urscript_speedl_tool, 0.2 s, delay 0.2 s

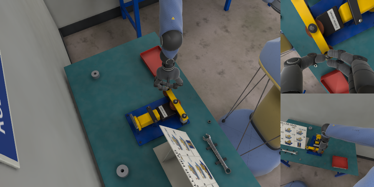R 57 1061 657, 0 100 0, -99 0 12, 3, tips 0 -16 158, 15 10 161, -15 10 160. Base. Camera 1182, -7 86 51, 100 8 0

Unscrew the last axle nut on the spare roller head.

speedl(in_tool([-0.001, 0.001, 0.000, 0.00, 0.00, -0.04]), a=5)
rq_move(235)
set_thumb([0.000, -0.015, 0.000])
set_index([0.000, 0.023, 0.000])
set_middle([0.000, 0.022, -0.001])
set_base([0.000, 0.000, 0.00])
